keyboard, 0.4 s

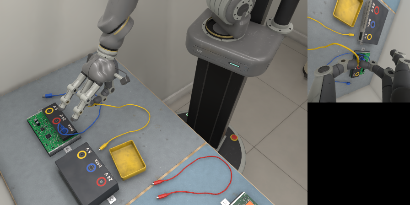R -197 687 558, -33 87 -37, -55 -49 -67, 4, tips 0 -16 160, 30 97 175, 0 11 160, -30 98 175. Camera 1701, 1 77 63, 100 -1 0

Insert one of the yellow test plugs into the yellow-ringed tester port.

> d2 f6 s30 k11 e25 l5 x4 thumb 0 1 -1 index 0 -3 2 middle 0 -2 -1 ring 0 -3 2
